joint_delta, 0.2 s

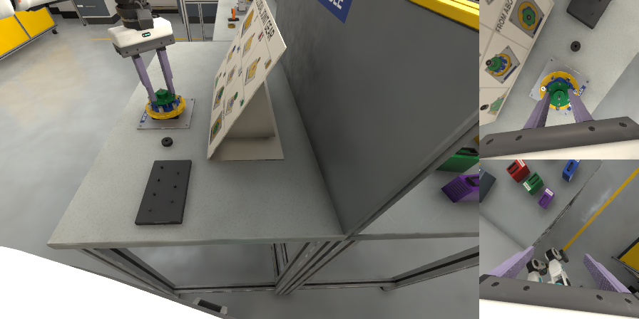R joints 154 69 -115 113 -55 114 -93, 310 -340 230, 0 0 -100, -64 -77 0, 128. L joints 113 38 -119 55 -67 88 69, 587 372 75, 0 0 -100, -83 55 0, 46. Torso joints 241. Base. Head 15 49. Camera 145 21 387, 63 17 -76, 27 -96 0

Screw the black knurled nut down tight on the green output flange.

R500500500500500500500500 L512495504488502519496500 B500500500
